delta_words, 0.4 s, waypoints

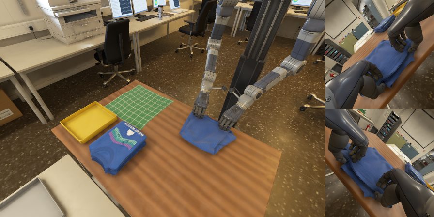R 243 695 693, -6 98 -17, -36 -18 -91, 16, tips 16 34 123, 21 64 124, 4 66 124, -12 64 121, -28 66 110. L 357 696 612, -13 99 -9, 82 16 56, 18, tips 16 -33 122, 21 -64 125, 4 -68 124, -12 -64 122, -28 -67 109. Base. Camera 1514, 1 68 73, 100 -1 0

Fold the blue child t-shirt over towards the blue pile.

R right 2 down 2 away 4 tipnear 2 tipleft 1 close 11t500507497i500496499m500496499r500498500l500498500 L right 2 away 2 tipnear 1 tipleft 1 close 12t500492498i500505499m500504500r500503500l500503500 B500500500
